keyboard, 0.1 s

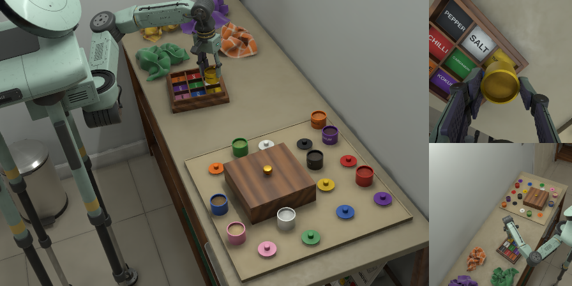R -146 1164 1739, 0 100 0, 82 0 -58, 50. Base. Camera 1290, -8 65 75, 99 12 0

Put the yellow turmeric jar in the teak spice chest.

> x9
